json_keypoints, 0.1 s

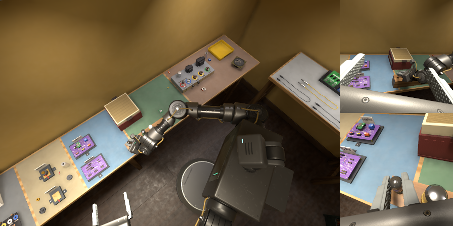R 665 98 142, 78 7 -63, 9 -100 0, 19. L 468 378 511, 73 -64 -25, -67 -75 -3, 110. Base. Camera 280 246 1279, 20 -37 -91, -88 -47 1
{"right": {"points": [572.3, 90.5, 217.8, 663.6, 118.1, 142.4, 667.0, 78.9, 142.5]}, "left": {"points": [381.3, 455.2, 540.9, 425.2, 329.9, 509.5, 511.8, 426.8, 512.8]}, "base": [0.0, 0.0, 0.000]}

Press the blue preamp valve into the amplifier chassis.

{"right": {"points": [569.2, 70.6, 264.8, 661.2, 89.7, 189.4, 663.1, 69.8, 189.4]}, "left": {"points": [380.9, 455.0, 541.1, 424.8, 329.7, 509.6, 511.4, 426.6, 513.1]}}
